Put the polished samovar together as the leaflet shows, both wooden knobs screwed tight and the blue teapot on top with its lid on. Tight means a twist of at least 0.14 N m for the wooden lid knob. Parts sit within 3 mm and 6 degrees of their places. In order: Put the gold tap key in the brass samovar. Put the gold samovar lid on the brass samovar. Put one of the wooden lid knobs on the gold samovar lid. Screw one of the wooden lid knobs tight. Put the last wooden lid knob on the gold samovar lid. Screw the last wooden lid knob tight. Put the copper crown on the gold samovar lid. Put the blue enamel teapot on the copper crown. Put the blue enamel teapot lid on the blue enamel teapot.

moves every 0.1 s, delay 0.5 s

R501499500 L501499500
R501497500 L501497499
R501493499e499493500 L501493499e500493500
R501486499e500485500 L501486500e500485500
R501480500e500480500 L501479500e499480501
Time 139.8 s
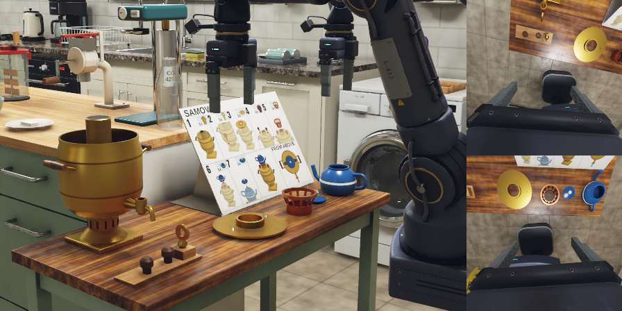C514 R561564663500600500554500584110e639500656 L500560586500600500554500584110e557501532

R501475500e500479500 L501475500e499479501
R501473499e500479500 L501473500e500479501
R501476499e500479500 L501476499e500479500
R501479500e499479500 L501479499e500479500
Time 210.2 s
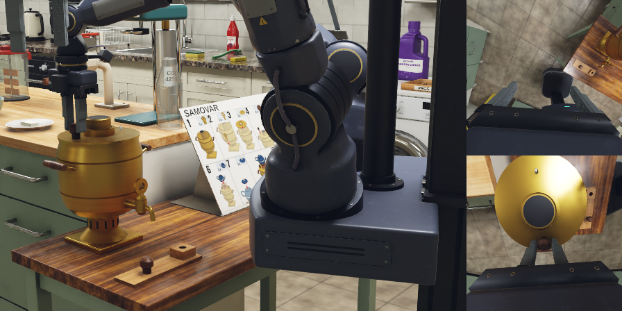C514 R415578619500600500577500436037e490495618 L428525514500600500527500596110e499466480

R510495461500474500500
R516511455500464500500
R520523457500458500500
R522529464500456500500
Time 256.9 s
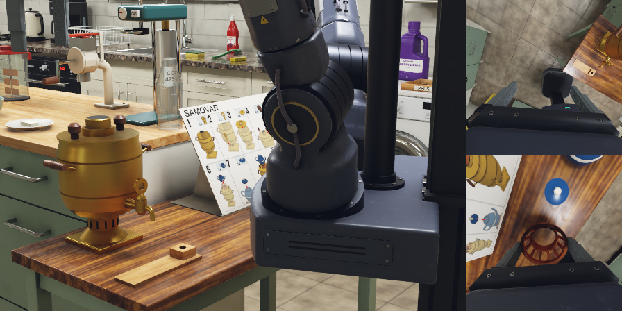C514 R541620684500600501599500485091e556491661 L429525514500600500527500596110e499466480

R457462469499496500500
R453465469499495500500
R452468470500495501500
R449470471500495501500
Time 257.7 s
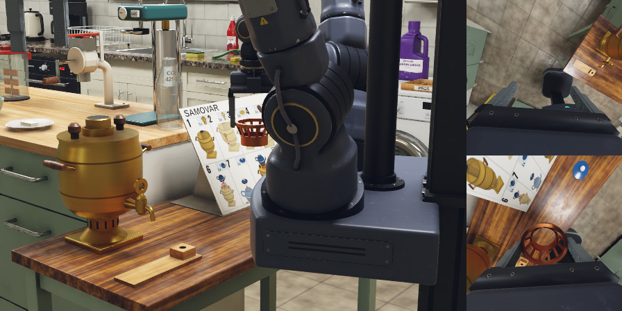C514 R510582661501600500600499498091e557468633 L428525514500600500527500596110e499466480

R444480478500496501500
R443480479500496501500
R441482480500496500500
R439485482500496500500
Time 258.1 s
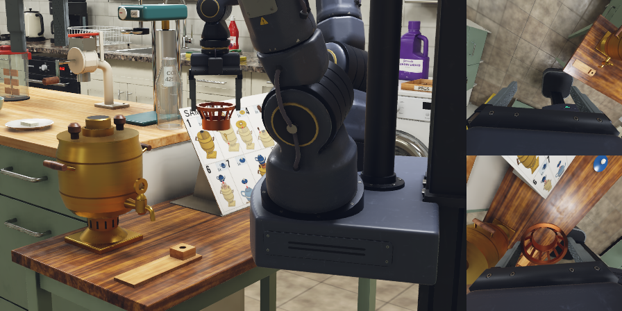C514 R487570649501600500600499505091e552469634 L428525514500600500527500596110e499466480

R439487485500496501500
R442490488500497501500
R446495490500497501500
R459503494e461526494
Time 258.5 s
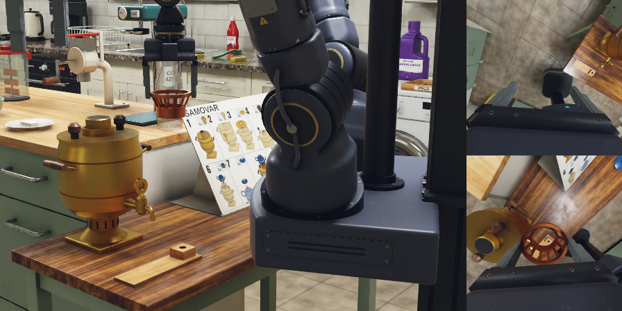C514 R458561638501600500599499512091e532476640 L428525514500600500527500596110e499466480

R471508497
R486506500
hold
R501499500
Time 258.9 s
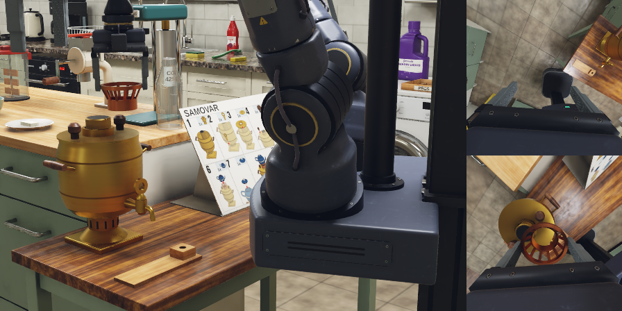C514 R435558633501600500599499516091e515484639 L428525514500600500527500596110e499466480

hold
hold
hold
R501500500
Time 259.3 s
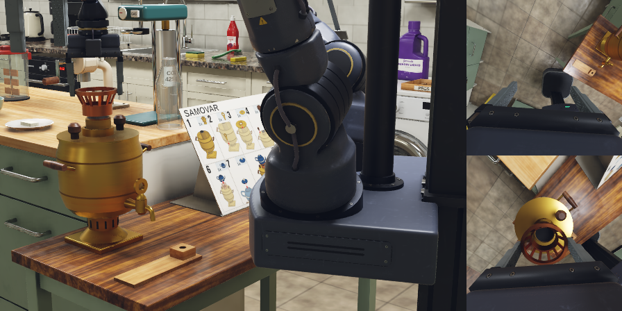C514 R424560632501600500598499518091e502493637 L428525514500600500527500596110e499466480

R502502501
R502503501
R501503501
R501504500
R501504500
R502504500
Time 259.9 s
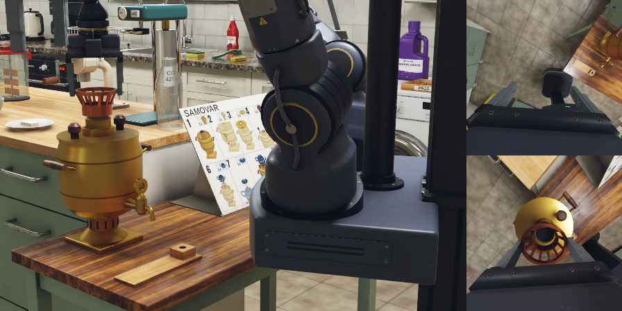C514 R424560632500600500598500518091e502493637 L428525514500600500527500596110e499466480

R502504500
R501504500
R501504500
R501504499
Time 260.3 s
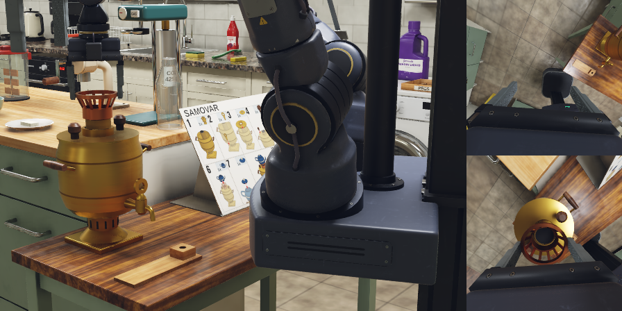C514 R424563632500600500598500518091e502493637 L428525514500600500527500596110e499466480

R501503499
R501504500
R501504500
R501503500
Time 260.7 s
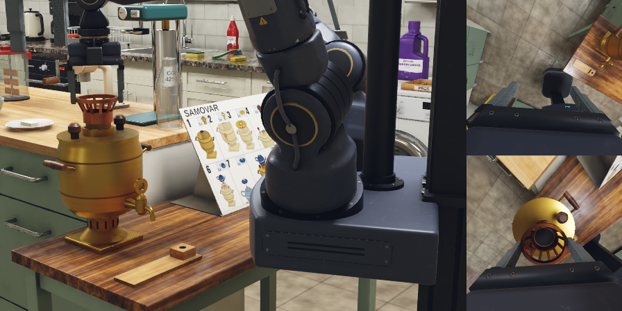C514 R425565632500600500598500518091e502494638 L428525514500600500527500596110e499466480

hold
hold
R501499500
hold
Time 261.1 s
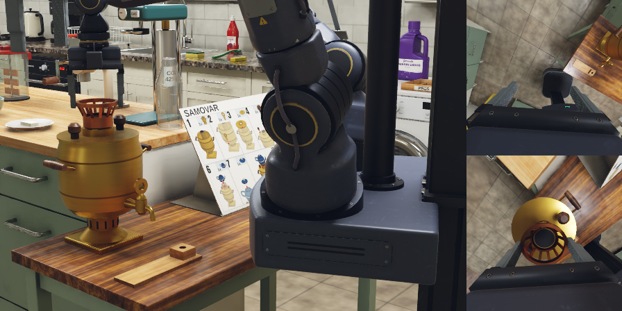C514 R424567632500600500598500518091e501494638 L428525514500600500527500596110e499466480

hold
hold
R501500499500500500519
hold
hold
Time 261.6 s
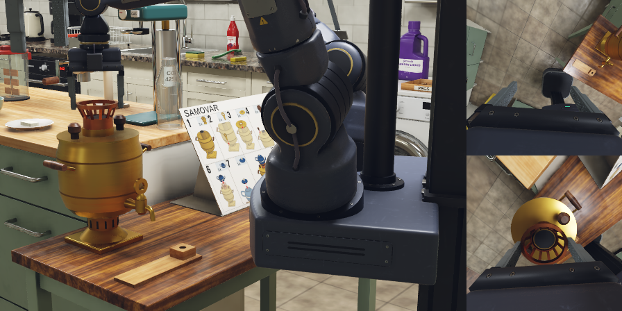C514 R424568633500600500598500518091e501494638 L428525514500600500527500596110e499466480

hold
R501499500
hold
R501498500
R502488500
R504476502
R516473513
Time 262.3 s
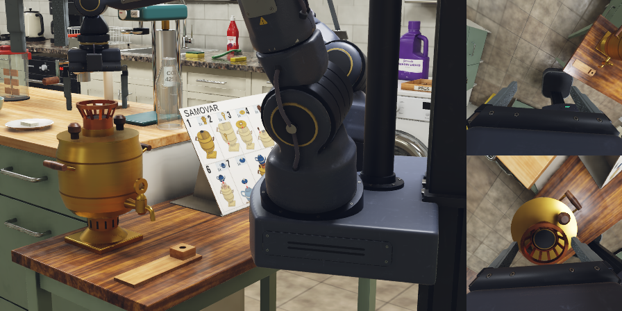C514 R424568632500600500598500518110e501495638 L428525514500600500527500596110e499466480

R531479527500499501500
R542489537500498500500
R547498539500496500500
R549506540500495500500e541488516
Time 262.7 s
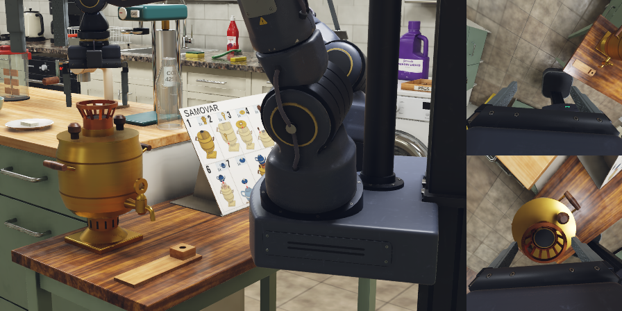C514 R425565633500600500598500518110e502494638 L428525514500600500527500596110e499466480

R549509539500494500500e539491514
R550512539500493499500
R549513537500492499500
R549514536500492500500
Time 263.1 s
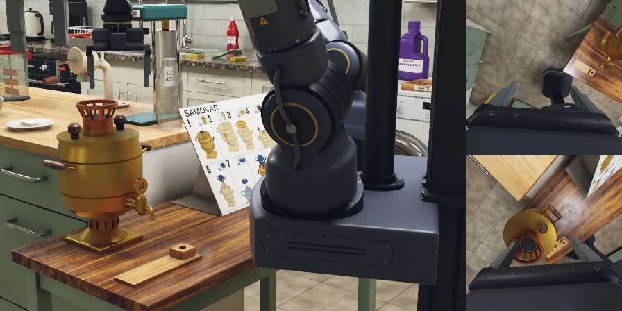C514 R438558645500600500598500520110e514487641 L429525514500600500527500596110e499466480

R551516536500492500500
R551517535501491500500
R550518534501491500500
R549518532500491499500
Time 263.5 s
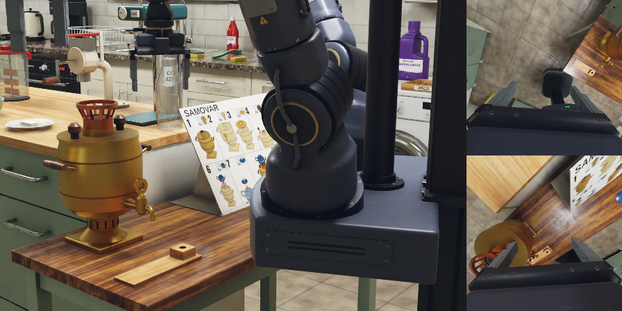C514 R462563664500600500595500531110e535481647 L428525514500600500527500596110e499466480

R551520533500490499500e520504506
R551520532500490500500
R551521531500490500500
R551522530501490500500
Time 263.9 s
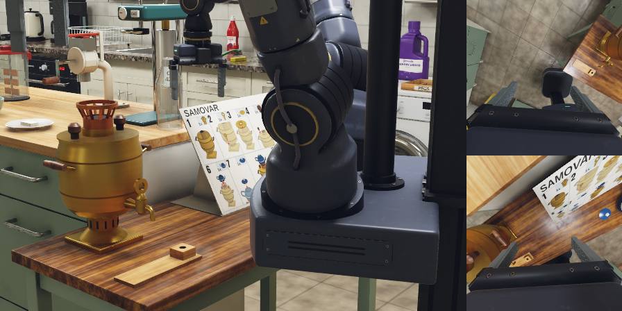C514 R481570678499600500591500542110e544478647 L429525514500600500527500596110e499466480

R550523530501490500500
R551523529500491500500
R550523527500491500500
R551525527501491499500e520518515
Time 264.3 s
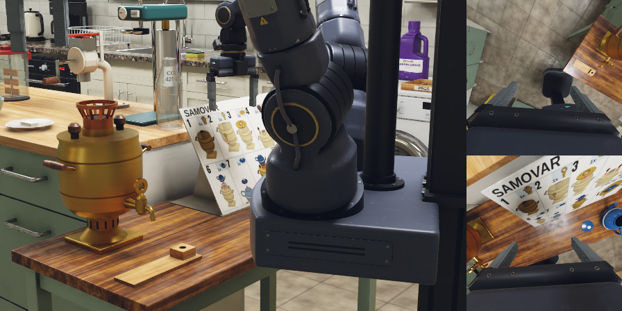C514 R502579692500600500584500555110e553479649 L428525514500600500527500596110e499466480

R551526526501491499500
R549526526500491500500
R551527526500492500500
R550528524501493500500
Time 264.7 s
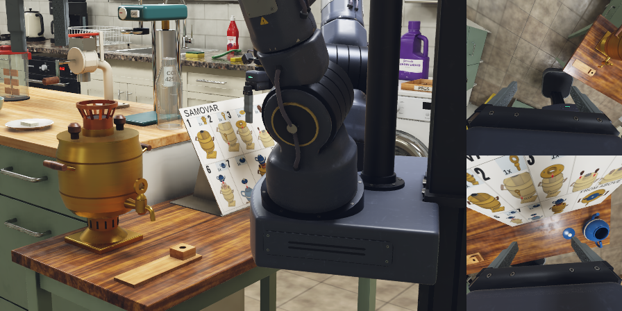C514 R524589706499600499575501566110e560483653 L428525514500600500527500596110e499466480

R550530522501493500500
R547531520501494500500
R542531518501495500500
R533528513501496499500
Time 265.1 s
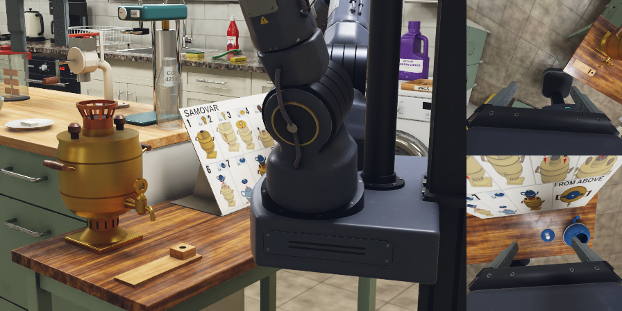C514 R546601718500600499565501576110e569493660 L429525514500600500527500596110e499466480

R521524507
R510514503
R504505501500499500500
hold
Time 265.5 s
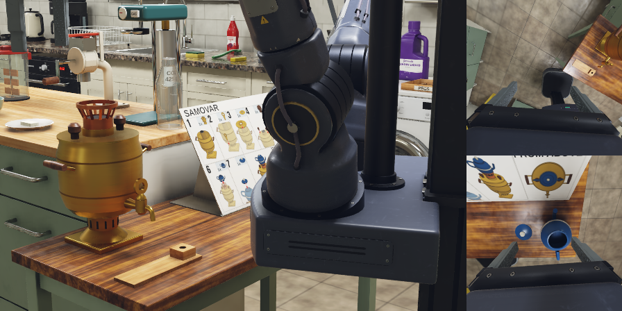C514 R566614728499600500558501582110e578506666 L429525514500600500527500596110e499466480

hold
hold
hold
R499510498500501500500
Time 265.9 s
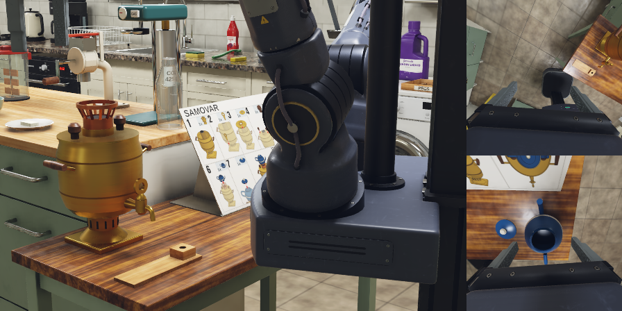C514 R574623731500600500555500583110e582516669 L429525514500600500527500596110e499466480

R499522497
R499527498e503520504
R500525499
R501522499
R500517499
R501509499
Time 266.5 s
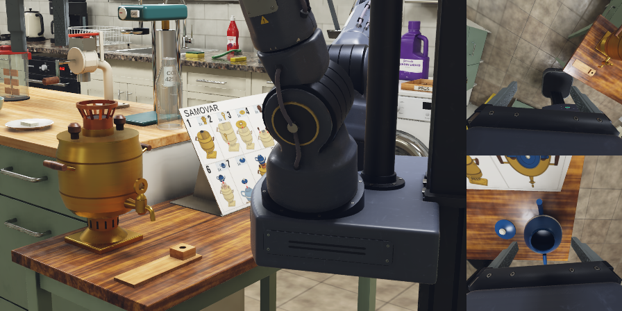C514 R574625731500600500555500583110e582518670 L429525514500600500527500596110e499466480

hold
hold
hold
R500499499501500500460
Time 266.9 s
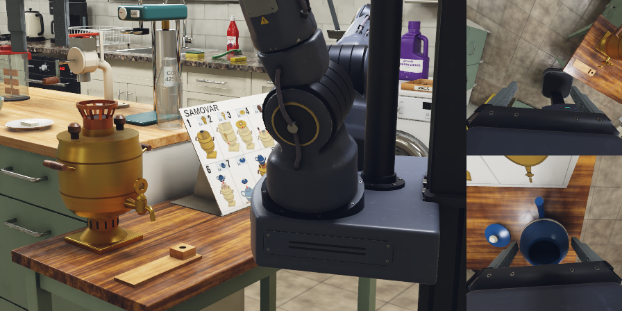C514 R574637731500600499555500583110e582526672 L429525514500600500527500596110e499466480

R500499499501500500460
R501499499500500500460
hold
R500499499500500500490
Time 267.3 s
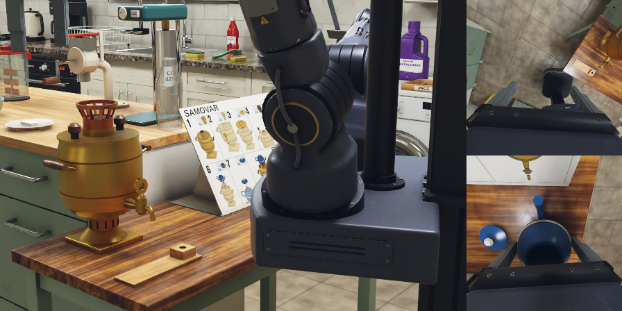C514 R574639730500600500555500583110e582528673 L429525514500600500527500596110e499466480

R500499499500500500490
R500498499500500500490
R500496499
R500493499
